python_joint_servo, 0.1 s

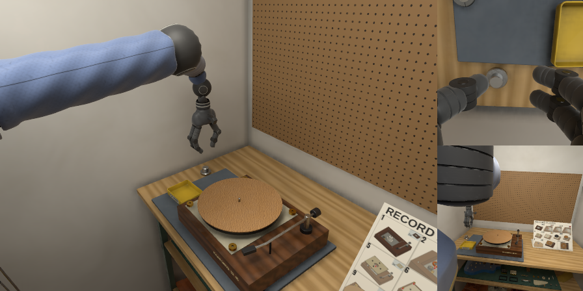R joints 95 11 -116 59 -71 17 -23, 961 -62 190, -1 1 -100, -96 28 1, 48, tips 0 -36 177, 15 34 178, -15 34 178. Torso joints 898. Base. Camera 121 -863 796, 67 58 -47, 63 -77 -5
arm.servo_j([1.651, 0.185, -2.024, 1.035, -1.231, 0.298, -0.407])
arm.gripper.move(0.048)
arm.move_thumb(0.000, -0.036, 0.177)
arm.move_index(0.015, 0.034, 0.178)
arm.move_middle(-0.015, 0.034, 0.178)
torso.move(0.898)
base.move(0.000, 0.000, 0.000)

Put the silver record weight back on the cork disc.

arm.servo_j([1.616, 0.069, -2.056, 0.841, -1.225, 0.351, -0.465])
arm.move_index(0.015, 0.035, 0.178)
base.move(0.000, 0.000, -0.001)
